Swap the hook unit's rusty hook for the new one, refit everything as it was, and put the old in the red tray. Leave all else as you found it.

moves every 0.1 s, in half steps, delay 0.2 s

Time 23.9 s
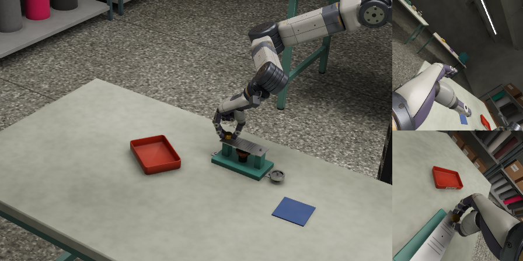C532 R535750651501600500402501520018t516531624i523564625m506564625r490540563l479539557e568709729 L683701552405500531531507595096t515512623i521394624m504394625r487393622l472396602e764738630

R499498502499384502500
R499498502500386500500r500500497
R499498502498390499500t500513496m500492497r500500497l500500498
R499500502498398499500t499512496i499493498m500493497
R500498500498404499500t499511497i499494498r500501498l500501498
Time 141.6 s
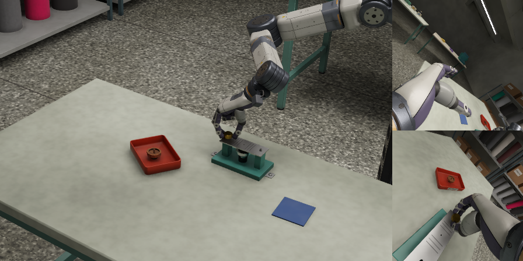C532 R535750651500600500401500515027t515526624i524569625m506569625r490541559l478540554e565702729 L683701552405500531531507595096t515512623i521394624m504394625r487393622l472396602e764738630

R498500506500388500500i500501500r500498504
R498498504499382502500r500498503l500499503
R499498502497390501500r500500502
R497498501497398501500r500500502
R497500501497404501500l500500501
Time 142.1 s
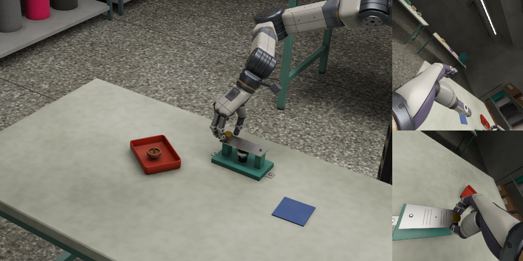C532 R536750651501600501425501434034t515523624i524571625m506572625r490539564l479538558e574704748 L683701552405500531531507595096t515512623i521394624m504394625r487393622l472396602e764738630

R497500501498408499500r500500502l500500501
R498498499498410499500r500501501
R496498498498408499500l501501501
R499500497498404499500
R499500497498400499500
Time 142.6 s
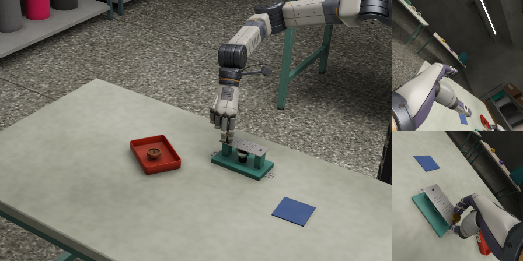C532 R535750652500600501497501400034t515522624i524571625m506572625r490540566l478539559e571698747 L683701552405500531531507595096t515512623i521394624m504394625r487393622l472396602e764738630

R501500498498396499500e452454425
R501500498498404499500
R498498499499432502500
R500498500499456502500
R502500501500466500500
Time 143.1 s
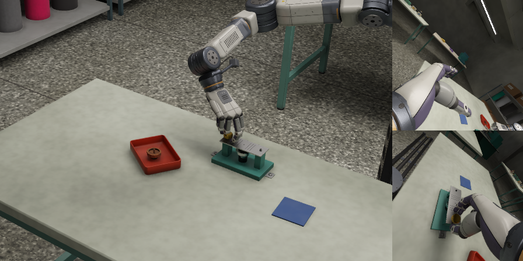C532 R535750651500600500570500428034t515522624i524571625m506572625r490540566l479539560e561687731 L683701552405500531531507595096t515512623i521394624m504394625r487393622l472396602e764738630

R499500502500468500500e487480464
R497498503500468500500
R500502500500470500500
R501502498500468500500t500504500i500495500m500495500e504554469
R503502499500452500500t500505500
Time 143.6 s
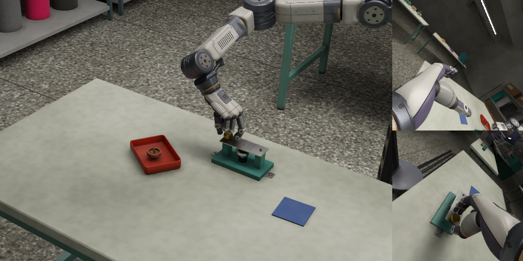C532 R535749651500600500587500451034t515522624i524571625m506572625r490540566l479539560e559685723 L683701552405500531531507595096t515512623i521394624m504394625r487393622l472396602e764738630

R503502499500434500500i500495500m500495500
R501500498502428501500t500504500i500496500m500495500
R500498496502450501500t500499500i500499500m501500500
R501498498502478501500t501508498i499496499m500496499r500500499l500500499
Rt501517495i498492498m500492497r500500497l500500497
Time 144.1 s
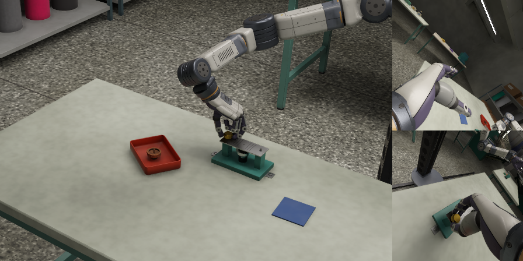C532 R535750651500600499600500499023t515527624i524565625m506566625r490540566l479539559e560696710 L683701552405500531531507595096t515512623i521394624m504394625r487393622l472396602e764738630

Rt501519495i498491498
Rt502519494i499491497m500493497r500500497
R500500500500514500500t502517495r500500497l501500498
R499500502500540500500t502515496i499493498m500494498l501501498
R501500503500562500500t501513496i499494498m500495498r500500497l501501498e496468561
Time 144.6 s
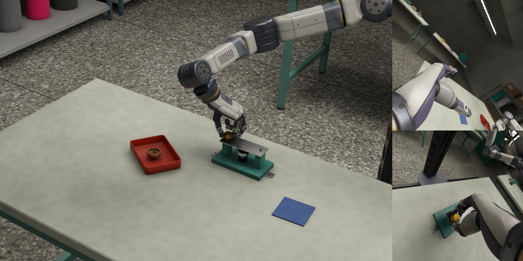C532 R535750651500600500600500493018t515530624i524562625m506563624r491540562l479539556e560697710 L683701552405500531531507595096t515512623i521394624m504394625r487393622l472396602e764738630

R501500503500568500500t501512497i499495499r500500497l500500498
R499500502500556500500l500500498
R500500500498542499500t503511497r499501497l500500498
R500500500498536499500t504510497m499495498l500501498
R501500498500534500500i499496499e504476532
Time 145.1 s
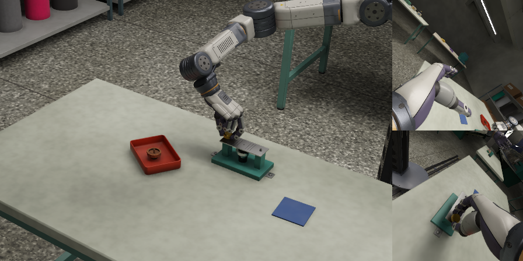C532 R535750651500600500587500451018t514530624i524563625m507564625r491540558l479540553e559687723 L683701552405500531531507595096t515512623i521394624m504394625r487393622l472396602e764738630

R501500498500534500500t503509498m499496499r500501499l500501499
R500500500500534500500e518540538
R502500501500546500500t502511497r500502499l500501499e528564547
R502502501500576500500t502512497i500494498m500495498
R501500503500600500500
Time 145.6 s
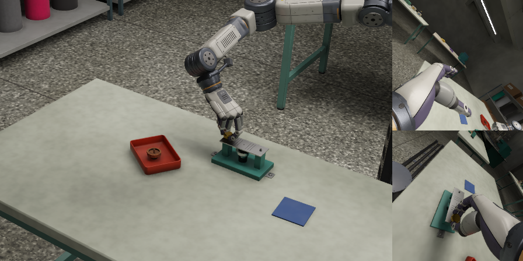C532 R535750651500600500566500425018t515529624i523563625m506563625r490542556l478542551e562690732 L683701552405500531531507595096t515512623i521394624m504394625r487393622l472396602e764738630

R501500503500606500500t501511498i500496499m500496499
R500500500499602502500t502509498
R500500500499596502500e527500549
R502500501500590500500t502507498m500496499
R503502499500588500500t501505499i499496499m500497499
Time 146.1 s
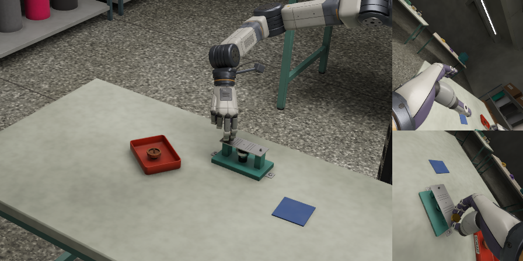C532 R535750651500600500486500401018t515530624i524563625m506564625r490543556l478542551e572699749 L683701552405500531531507595096t515512623i521394624m504394625r487393622l472396602e764738630

R503502499500590500500t500504499i499497499r500500501l500499501
R503500499500594500500t500503499r500499502l501499502
R501502498500602500500m500497499r500499503
R501502498500610500500i499496499l501499502
R501502498501614498500t501506499i499495499m500496499e457488423
